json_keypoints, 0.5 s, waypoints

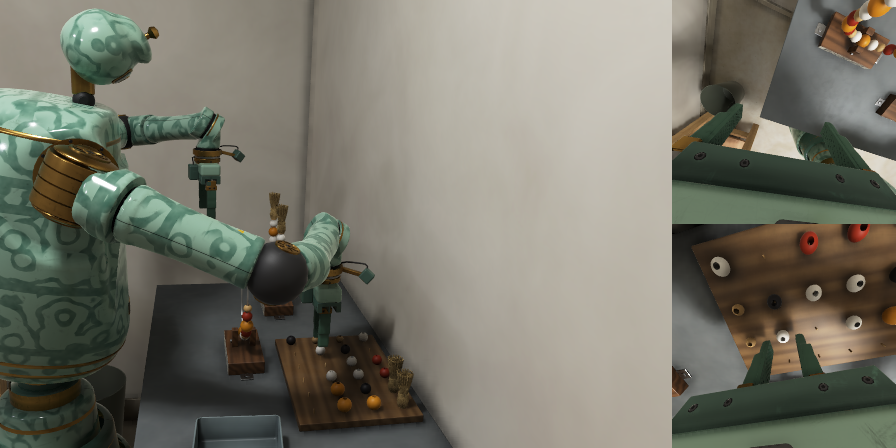R 515 -124 58, 0 0 -100, -12 -99 0, 33. L 360 332 215, 0 -1 -100, 1 -100 1, 110. Base. Camera 123 -1173 583, 35 90 -25, 94 -35 6
{"right": {"points": [515.2, -123.8, 178.0, 518.2, -97.4, 58.0, 511.9, -149.8, 57.9]}, "left": {"points": [360.0, 333.3, 334.6, 360.4, 267.5, 215.0, 359.5, 397.5, 214.1]}, "base": [0.0, 0.0, 0.000]}

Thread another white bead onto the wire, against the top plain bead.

{"right": {"points": [516.1, -122.9, 150.6, 519.4, -96.5, 30.7, 513.1, -148.8, 30.6]}, "left": {"points": [359.9, 333.2, 334.6, 360.3, 267.4, 215.0, 359.4, 397.4, 214.1]}, "base": [0.0, 0.1, 0.000]}
